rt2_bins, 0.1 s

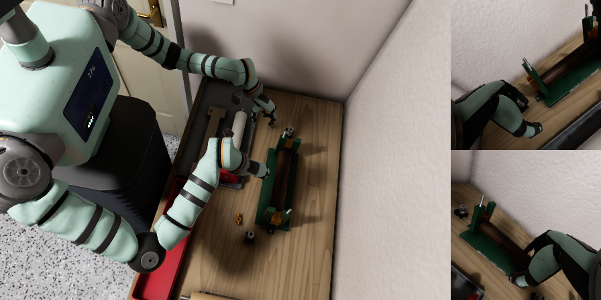R 495 -8 955, 0 14 -99, 100 -4 0, 27, tips 13 11 104, 13 65 105, 5 37 62. L 495 212 904, -1 -23 -97, -100 5 0, 28, tips 12 -11 104, 13 -66 105, 5 -37 63. Base. Camera 454 -355 1795, -7 44 -90, 98 19 2

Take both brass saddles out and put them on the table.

0 139 114 135 130 128 128 202 127 114 131 126 145 132 128 128 130 140 123 134 128 128 128 219 129 119 127 129 136 126 128 128 126 128 128 128
